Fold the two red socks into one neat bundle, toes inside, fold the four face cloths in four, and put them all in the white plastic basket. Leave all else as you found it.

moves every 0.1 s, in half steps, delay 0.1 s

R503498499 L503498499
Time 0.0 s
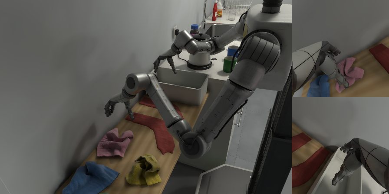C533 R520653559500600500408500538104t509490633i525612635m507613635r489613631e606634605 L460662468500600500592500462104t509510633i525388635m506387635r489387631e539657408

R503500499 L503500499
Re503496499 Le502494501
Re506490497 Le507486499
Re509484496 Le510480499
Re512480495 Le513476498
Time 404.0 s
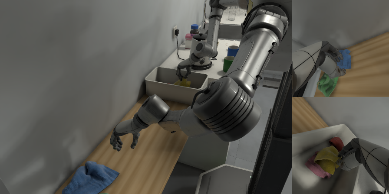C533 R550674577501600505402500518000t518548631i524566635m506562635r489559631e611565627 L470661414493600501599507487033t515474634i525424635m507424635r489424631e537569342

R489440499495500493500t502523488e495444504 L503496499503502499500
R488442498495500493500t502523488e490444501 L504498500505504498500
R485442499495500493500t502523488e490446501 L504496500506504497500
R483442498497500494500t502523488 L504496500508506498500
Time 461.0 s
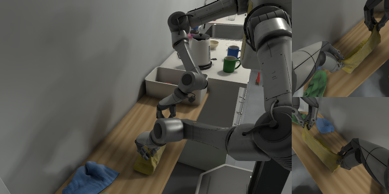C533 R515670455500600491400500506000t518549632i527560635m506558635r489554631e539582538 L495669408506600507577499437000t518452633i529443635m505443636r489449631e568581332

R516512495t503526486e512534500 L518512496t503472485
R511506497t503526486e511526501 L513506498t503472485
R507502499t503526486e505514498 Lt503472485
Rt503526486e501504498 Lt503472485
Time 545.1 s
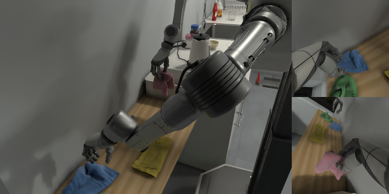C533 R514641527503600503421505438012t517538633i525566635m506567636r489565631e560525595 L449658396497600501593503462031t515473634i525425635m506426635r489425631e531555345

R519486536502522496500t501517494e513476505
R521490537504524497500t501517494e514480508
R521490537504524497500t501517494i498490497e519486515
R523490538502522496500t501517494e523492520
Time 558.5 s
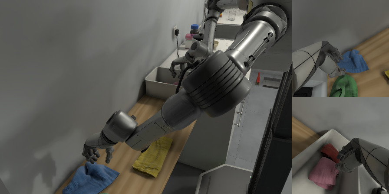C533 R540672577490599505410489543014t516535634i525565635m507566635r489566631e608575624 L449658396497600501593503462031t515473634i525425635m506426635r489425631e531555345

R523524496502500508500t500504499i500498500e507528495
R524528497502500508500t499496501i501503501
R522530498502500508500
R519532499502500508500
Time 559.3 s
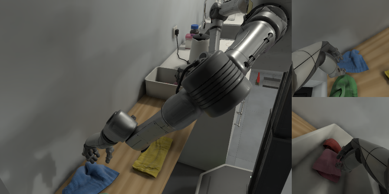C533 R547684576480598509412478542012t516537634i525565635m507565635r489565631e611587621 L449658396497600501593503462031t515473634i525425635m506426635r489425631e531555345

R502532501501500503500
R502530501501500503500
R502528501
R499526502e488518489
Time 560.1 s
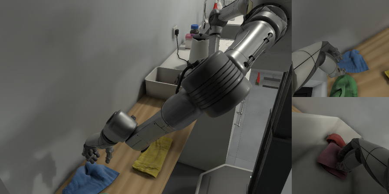C533 R546695576479597510412477542012t516537634i525565635m507565635r489565631e610594618 L449658396497600501593503462031t515473634i525425635m506426635r489425631e531555345

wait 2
Rm500499500
Rt500498500
Rt499496500i500502500m500501500r500502500
R503502499t499494500i500504500m500504500r500503500
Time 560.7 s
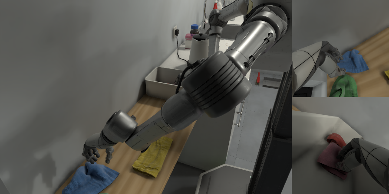C533 R546695576479597510412477542012t516537634i525565635m507565635r489565631e610594618 L449658396497600501593503462031t515473634i525425635m506426635r489425631e531555345

R505504496t499495500i500503500m500503500r500502500
R505504496t499491501i500506501m500506501r500504500
R506502497499500497500r500502500
R506502497t498487501i500508500m500508500r500505500
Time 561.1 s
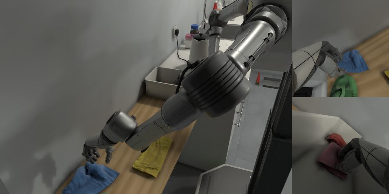C533 R546695576479597510412477542017t516536633i525569635m506569635r489569631e610595618 L449658396497600501593503462031t515473634i525425635m506426635r489425631e531555345

R506502497497500496500t498489501i500505500m500504500r500502500
R506500497497500496500t498486501i500507500m500506500r500505500
R507500499497500496500t498488501i500506500m500505500
R507500499499500497500t498487500i500509500m500508500r500506500
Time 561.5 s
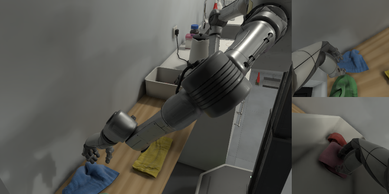C533 R547696575482598508411480542038t514522634i525576635m506576635r489574631e610594618 L449658396497600501593503462031t515473634i525425635m506426635r489425631e531555345

R505500498499500497500t499494500
R505498498497500496500t500500499i499508500m500508500r500506500
R505498498497500496500t500502500i499507500m500507500r500506500
R505498498499500497500t500499500i499509500m500510500r500508500
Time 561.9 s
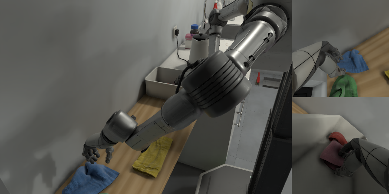C533 R548695574484598507411483542051t513518634i524585635m506585635r489581631e610593618 L449658396497600501593503462031t515473634i525425635m506426635r489425631e531555345

R505500498499500497500t500498500i500504500m500503500r500505500
R504500500497500496500t499495500i501503500m500502500r500506500
R504498500497500496500t499497500i501499500m500499500
R505498498499500497500t499494500i501502500m500503500r500506500
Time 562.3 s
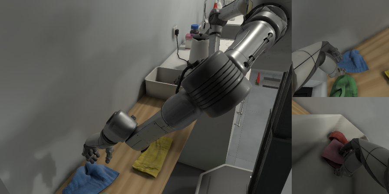C533 R549695574487599506411485542060t513514634i525590635m506589635r489588631e610593619 L449658396497600501593503462031t515473634i525425635m506426635r489425631e531555345

R505500498499500497500t500498500i500499500m500501500r500502500
R505500498497500496500t499495500i500503500m500504500r500505500
R507500499t500499500i500501500m500501500r500502500
R507500499499500497500t499495500i500504500m500504500r500505500
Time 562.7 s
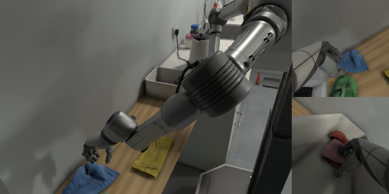C533 R549696573489599505410488543066t512510634i525592635m506593635r489592631e610592619 L449658396497600501593503462031t515473634i525425635m506426635r489425631e531555345

R505500498499500497500t500498500i500501500m500501500r500502500e489496499
R505500498497500496500t499495500i500505500m500504500r500505500
R505500498497500496500t499494500i500508500m500507500r500507500
Rt499494500i500509500m500508500r500507500
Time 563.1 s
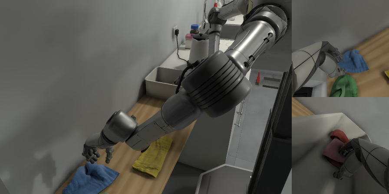C533 R550696573491600504410490543076t511505634i525597635m507597635r489597631e609591619 L449658396497600501593503462031t515473634i525425635m506426635r489425631e531555345

Ri500507500m500507500r500505500
Rr500502500
Rt500499500m500501500
Rm500499500
hold
Ri500499500m500498500
hold
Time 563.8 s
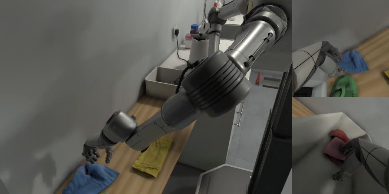C533 R550696573491600504410490543085t510501634i525602635m507602636r488602631e609591619 L449658396497600501593503462031t515473634i525425635m506426635r489425631e531555345

Ri500499500m500498501
Ri500499500
R503500499i500499500m500498500
Ri500499500
R500500500499500497500
R499498502496500491500
R499498502494500485500i500499500m500499500
R499498502494500485500
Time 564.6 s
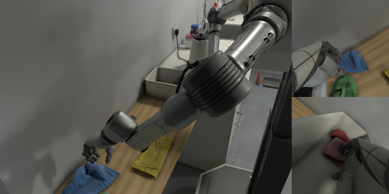C533 R550696573495600502410495543084t510501634i525601635m507601635r488602631e607589619 L449658396497600501593503462031t515473634i525425635m506426635r489425631e531555345

R501498503494500485500
R504498502492500486500
R505500498493500487500t500502500i500497500m500497500r500497500
R508500498t500502500m500498500r500495500
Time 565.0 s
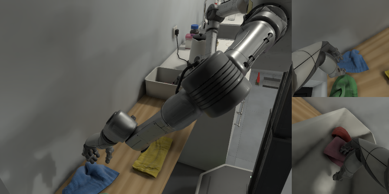C533 R550695573505600498410505543085t510501634i525602635m507601635r488602631e605586620 L449658396497600501593503462031t515473634i525425635m506426635r489425631e531555345

R512502495t500511501i500492501m500496500r500494500
R514502496497500496500t500501499i500497500r500498500
R514502496t500502499i500494500m500495500r500496500e491494500
R513502498497500496500t500500499m500495500r500496500e491494500
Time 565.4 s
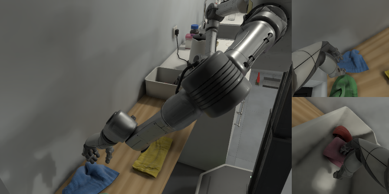C533 R552695572507600497410508543075t511507634i525598635m506598635r489597631e605585620 L449658396497600501593503462031t515473634i525425635m506426635r489425631e531555345

R512504495498500495500t501504500i500494500m500495500r500494500
R512502495t501506500i500494500m500495500r500495500
R514502496i500494500m500495500r500495500
R514504496497500496500t501505500i500494500m500495500r500495500
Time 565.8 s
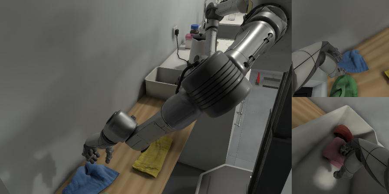C533 R553695570509599496410510543066t512510634i525592635m506593635r489591631e605585620 L449658396497600501593503462031t515473634i525425635m506426635r489425631e531555345

R513504498t501505500i500494500m500495500r500495500
R511502497497500496500m500496501r500495500
R512504495498500495500t501504501i500495501m500496501r500495500
R512504495t501504501i500495501m500496501r500495500
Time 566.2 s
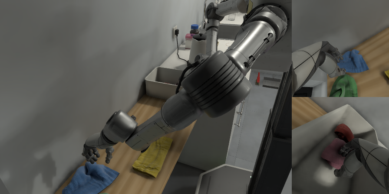C533 R555695569511599495410512543056t513515634i525587635m506587635r489585631e605585620 L449658396497600501593503462031t515473634i525425635m506426635r489425631e531555345

R511504497t501504500i500495500m500495500
Rt501504500i500495500m500495500
Rt500505499i500496499m500499500r500497500
Rt501514498i499492499m500497500r500497500
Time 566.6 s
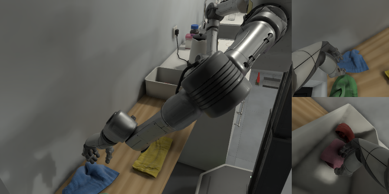C533 R556695569512599495411513543046t514520634i525582636m506583635r489581631e605585620 L449658396497600501593503462031t515473634i525425635m506426635r489425631e531555345

Rt500501500i500498500r500501500
Rt500505500i500496500r500498500
Rt499493501i501502501r500502500
hold
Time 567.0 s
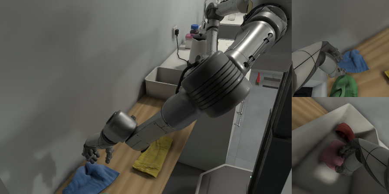C533 R556695569512599495411513543038t515526634i525579635m506581635r489579631e605585620 L449658396497600501593503462031t515473634i525425635m506426635r489425631e531555345

Rr500503501
R504502500498500499500i500502500
R504498500i500502500m500499501r500502501
R507490499i500502500r500502500
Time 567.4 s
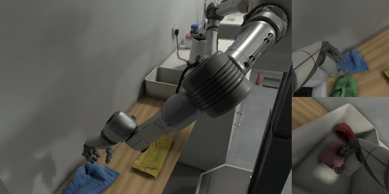C533 R556695569512599495411513543043t514521634i525580636m506581635r489581632e605584621 L449658396497600501593503462031t515473634i525425635m506426635r489425631e531555345

R507476499501500503500
R507462499502500505500m500498500r500501500
R505448498502498505500r500499500e506470510
R503438499500494504500i500499500m500500499e502456513
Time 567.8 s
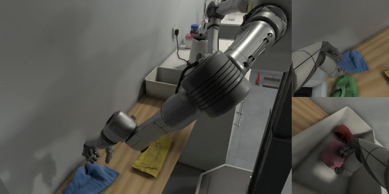C533 R557689568510599495410511543043t514521634i525581636m506580636r489582632e607581622 L449658396497600501593503462031t515473634i525425635m506426635r489425631e531555345

R499434497501492503500e504454514
R497434496503492504500e506454515
R496432495502490505500t500498500i500502500m500503500r500502500e506456510
R492428493502488508500t500497500i500503500m500504500r500503500e506454510
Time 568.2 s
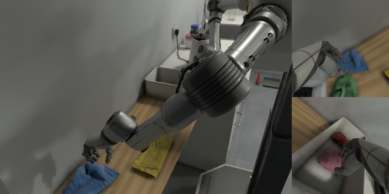C533 R557677568508600497408508538043t514521634i525580636m506580635r489581632e608574625 L449658396497600501593503462031t515473634i525425635m506426635r489425631e531555345

R487426491502486508500
R484430487502484505500
R482440483502482505500t500498500i500502500m500501500r500501500
R481456480500482504500t499496500i500504500m500503500r500503500
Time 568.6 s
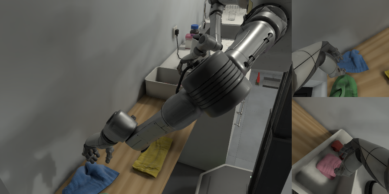C533 R553660565503600499404503528049t513519634i525583636m506584635r489584632e610562627 L449658396497600501593503462031t515473634i525425635m506426635r489425631e531555345

R479470475499480502500e475474495
R478478470500478500500i500502500
R476482461500478500500i500501500m500502500r500502500
R472486455500478500500t499497500i500503500m500504500r500504500
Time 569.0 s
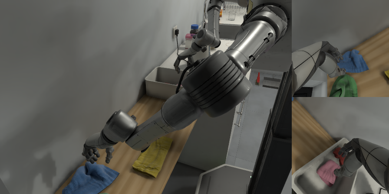C533 R548654560501600500401501513055t513515634i525587636m506586635r489587632e604559626 L449658396497600501593503462031t515473634i525425635m506426635r489425631e531555345

R470486447500476500500
R468488441500474500500e439496478
R467490439499472502500t500498500i500502500e437494474
R467494439499474502500t499496500i500504500m500504500r500504500e434494471
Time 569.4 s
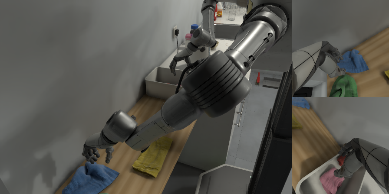C533 R542652550502600500400502498061t512513634i525589636m506590635r489590632e595558623 L449658396497600501593503462031t515473634i525425635m506426635r489425631e531555345

R471496445500478500500
R479496454500482500500
R487496470499488502500
R496498486499494502500
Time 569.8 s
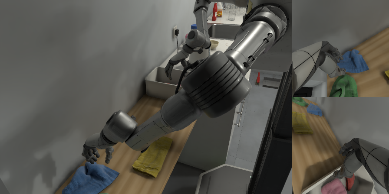C533 R535651537502600501402502480068t512509634i525593636m507594635r488594632e582558617 L449658396497600501593503462031t515473634i525425635m506426635r489425631e531555345

hold
hold
hold
R497500489498494499500
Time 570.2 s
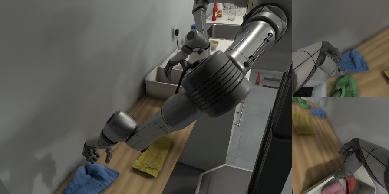C533 R534651536501600501402501478069t512509634i525593636m507594635r488594632e582558616 L449658396497600501593503462031t515473634i525425635m506426635r489425631e531555345

R492502473497488501500t500498500i500502500m500502500r500502500
R485506457499482502500t499497500i500503500m500503500r500503500
R481508444499478502500t500498500i500502500m500501500r500502500e450506466
R476510432499474502500t499496500i500504500m500503501r500503500e442508457
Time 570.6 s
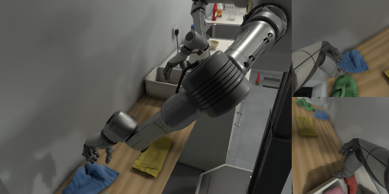C533 R532652530501600500405501469073t511507634i525595636m507596635r488596632e575559612 L449658396497600501593503462031t515473634i525425635m506426635r489425631e531555345

R474514427498472504500e440510451
R474516427498472504500m500502500
R474516427498472504500t500497500i500502500m500503500r500503500
R474518427498474504500t499496500i500504500m500504500r500504500
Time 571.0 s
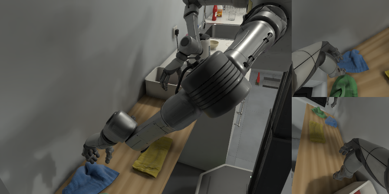C533 R525656514500600499413499450079t511504634i525598636m507598636r488599632e563562601 L449658396497600501593503462031t515473634i525425635m506426635r489425631e531555345

R474520427497474501500t500497500i500503500m500503500
R476522427497474501500t499496500i500505500m500505500r500505500e451512439
R476522427498476504500
R475524429498478504500
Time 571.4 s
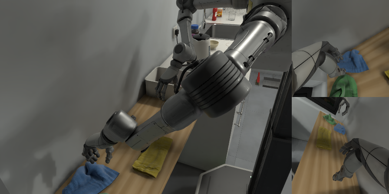C533 R519660499499600498424498435089t510499634i525604636m507603636r488604632e553565589 L449658396497600501593503462031t515473634i525425635m506426635r489425631e531555345

R475524429499478502500
R477524430499478502500
R477526430499480502500e466516429
R475528429497482501500e470520426
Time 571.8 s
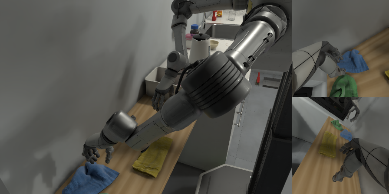C533 R513666483499600498436497423091t510498634i525605636m507605636r488605632e545569575 L449658396497600501593503462031t515473634i525425635m506426635r489425631e531555345

R476528427499482502500
R478528424499480502500
R476530423499480502500
R476534423499482502500
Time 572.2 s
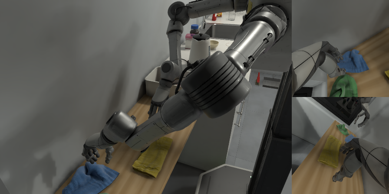C533 R508673468499600497447497415091t510498634i525605636m507605636r488605632e539573558 L449658396497600501593503462031t515473634i525425635m506426635r489425631e531555345

R478536424499482502500
R481540430500484500500
R482542438500488500500
R484546446499492502500
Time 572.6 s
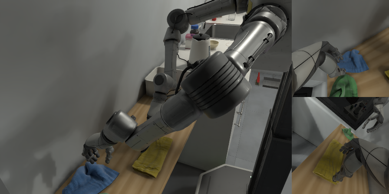C533 R502681452500600497458498409091t510498634i525605636m507605636r488605632e538579539 L449658396497600501593503462031t515473634i525425635m506426635r489425631e531555345

R487550454499494502500
R489554466499496502500
R493554476
R498546487
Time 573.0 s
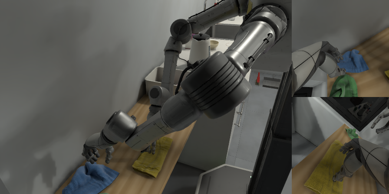C533 R499693443500600497462497407091t510498634i525605636m507605636r488605632e542589526 L449658396497600501593503462031t515473634i525425635m506426635r489425631e531555345

R501534494
R501518498
hold
Rt500507501i500497501m500499500r500496500
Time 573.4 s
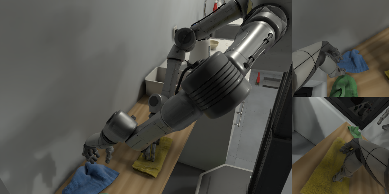C533 R498699441500600497462497407092t510496634i525605636m507605636r488605632e544593523 L449658396497600501593503462031t515473634i525425635m506426635r489425631e531555345

R504502502t500513502i499493501m500497500r500495500
Rt500515502i499492501m500496500
Rt500514501
Rt500510500r500499500
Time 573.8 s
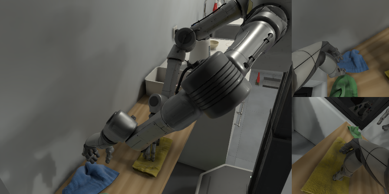C533 R498698441500600497462497407082t511503635i524599637m507602636r488601632e544593523 L449658396497600501593503462031t515473634i525425635m506426635r489425631e531555345

Rt499506500i500499500r500498500
Rt499505500i500498500m500498500r500497500
R504502502t499507500i500496500m500497500
R504502502497500501500t499510500i500495500m500497500
Rt500520499i500489500m500494500r500499500
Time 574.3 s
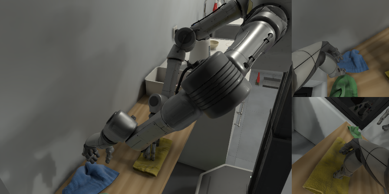C533 R498698441499600497462497407075t511507635i524597637m507599636r488598632e544593523 L449658396497600501593503462031t515473634i525425635m506426635r489425631e531555345

Rt501527497i500486499m500492499r500497500
R504502502t501527496i499485499m500491499r500496500
R504502500497500501500t500517496i500490498m500492499r500495500
R504500502t498501499i500498499m500497500r500497500
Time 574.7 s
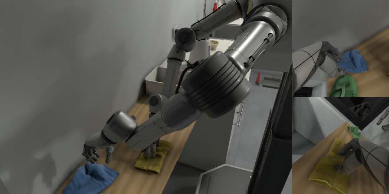C533 R498699441499600497462497407038t516532633i524583636m507590635r489595632e544594523 L449658396497600501593503462031t515473634i525425635m506426635r489425631e531555345

Rt497490501m500495501r500493500
Rt497481502i501506501m500499501r500495500
Rt497485502i501502501m500495501r500493500
Rt497484501i501505500m500499500r500499500
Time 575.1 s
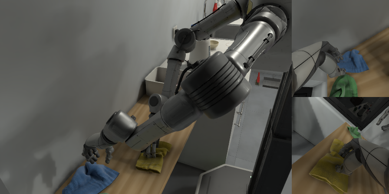C533 R498698441499600496462496407046t514523633i525584635m507587635r489588632e544594524 L449658396497600501593503462031t515473634i525425635m506426635r489425631e531555345

R503500504499500502500t498490501i500502500m500498500r500498500
Rt498490500i500504500m500501500r500501500
R504502505t500499500i500499500m500499500r500498500
Rt500506500i500497500m500498500r500495500
